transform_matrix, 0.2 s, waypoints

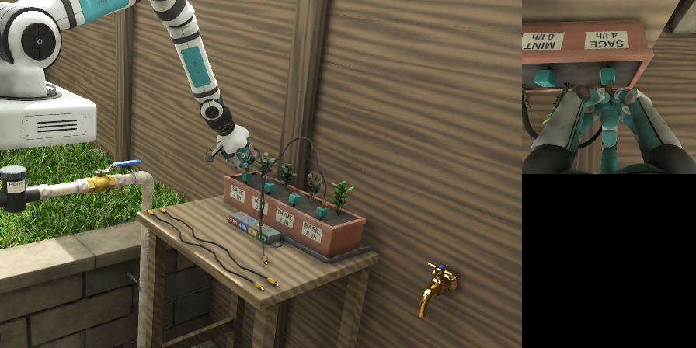R 782 143 958, 64 2 -77, 62 57 54, 10, tips 0 -12 143, 12 -2 147, 2 5 140, 13 -17 93, -6 -2 140. Camera -270 -1042 1432, 65 69 -31, 75 -66 10
matrix: -0.444 0.624 0.643 0.782 0.824 0.567 0.019 0.143 -0.353 0.538 -0.765 0.958; gripper: 0.010; thumb: 0.000 -0.012 0.143; index: 0.012 -0.002 0.147; middle: 0.002 0.005 0.140; ring: 0.013 -0.017 0.093; little: -0.006 -0.002 0.140

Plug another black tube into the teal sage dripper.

matrix: -0.447 0.626 0.639 0.780 0.823 0.568 0.019 0.143 -0.351 0.534 -0.769 0.946; gripper: 0.016; thumb: 0.000 -0.014 0.146; index: 0.005 -0.002 0.143; middle: -0.008 -0.011 0.125; ring: 0.013 -0.017 0.094; little: 0.013 0.005 0.124
